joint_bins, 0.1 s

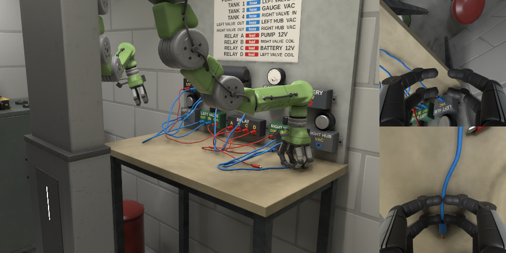R joints 14 13 21 57 144 112 59, 539 -306 -3, 0 1 -100, 33 94 1, 0, tips 18 -8 130, 18 8 130, -18 8 129, -18 -10 129. L joints 42 5 49 54 66 -132 -120, 489 469 134, 22 -19 -96, 65 76 0, 14, tips 19 15 130, 18 -15 130, -18 -15 130, -18 15 130. Torso joints 821. Base. Camera -514 -889 395, 68 70 -21, 72 -69 0

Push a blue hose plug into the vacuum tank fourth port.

128 125 134 132 123 137 123 0 128 128 128 128 128 128 128 128 128 128 128 128 128 128 128 128 128 128 128 29 128 128 128 128 128 128 128 128 128 128 128 128 128 128 128 128
